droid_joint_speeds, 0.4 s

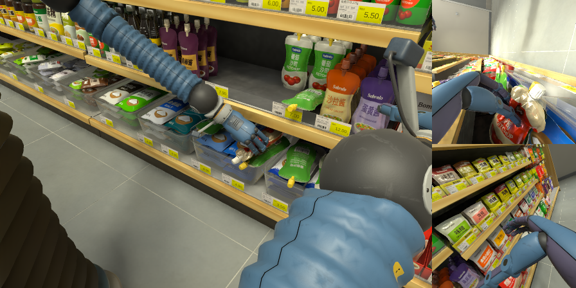R joints 30 25 -36 106 2 -32 111, 797 -17 657, 45 86 -26, 89 -46 0, 116, tips 15 -27 139, 23 111 142, 6 111 142, -11 111 137. L joints 29 54 -58 83 10 -1 -4, 690 447 284, 59 21 -78, -45 89 -10, 17, tips 14 -7 144, 23 -38 141, 6 -41 142, -11 -43 138. Torso joints 209. Camera 468 -317 866, 10 81 -58, 99 -13 -2

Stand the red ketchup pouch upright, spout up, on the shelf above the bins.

[0.00, 0.00, 0.00, 0.00, 0.00, 0.00, 0.00, 0.00, 0.000, 0.000, 0.000, 0.000, 0.000, 0.000, 0.000, 0.000, 0.000, 0.000, 0.000, 0.000, -0.01, 0.01, 0.01, 0.03, 0.00, -0.02, 0.00, 0.99, 0.000, 0.000, 0.000, 0.000, 0.000, 0.000, 0.000, 0.000, 0.000, 0.000, 0.000, 0.000, 0.000]
